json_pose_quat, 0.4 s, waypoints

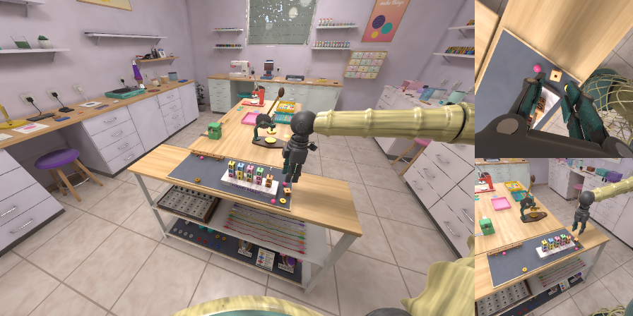R 579 -342 129, 0 0 -100, -97 23 0, 40. Base. Head -12 36. Camera 135 -20 578, 79 -17 -59, -21 -98 0
{"arm": {"position": [0.579, -0.342, 0.129], "rotation": [0.002, -0.619, 0.785, 0.002], "gripper": 0.040}, "base": [0.000, 0.000, 0.000], "head": [-0.209, 0.627]}

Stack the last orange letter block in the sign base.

{"arm": {"position": [0.575, -0.343, 0.066], "rotation": [-0.002, -0.633, 0.774, -0.001]}, "base": [0.000, 0.000, -0.001]}
